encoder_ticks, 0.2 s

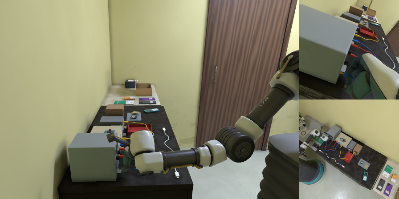R joints 37 -4 53 -44 -83 112, 597 -307 35, 33 -6 -94, -19 -98 0, 0, tips 17 36 106, 19 55 108, 7 45 64, -10 43 57, -22 42 51. Torso joints 457. Base. Camera 624 378 538, -18 -94 -30, -98 18 1
2470,2000,2653,1546,1102,3326,0,17,36,106,19,55,108,7,45,64,-10,43,57,-22,42,51,457,0,0,2048

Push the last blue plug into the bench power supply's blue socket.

2475,1999,2637,1535,1124,3350,0,20,50,99,22,42,99,7,45,63,-10,43,56,-21,42,51,457,0,0,2048
